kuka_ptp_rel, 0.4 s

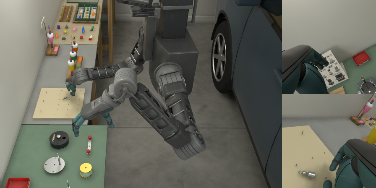R joints 10 17 -23 102 -19 -98 87, 517 -268 40, 11 3 -99, 40 -92 1, 11, tips 17 28 107, 18 65 107, 7 43 74, -10 41 66. L joints -13 86 63 104 90 -104 10, 382 529 552, 0 0 -100, -100 0 0, 96, tips 15 12 123, 21 -106 124, 4 -106 125, -13 -107 122. Torso joints 451. Base. Camera 375 1339 1389, -14 -75 -65, -99 15 4

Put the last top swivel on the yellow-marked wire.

R: PTP_REL {A1 0.05, A2 -0.38, A3 0.37, A4 -0.83, A5 0.34, A6 0.86, A7 0.57}
R: GRIP(10.8)
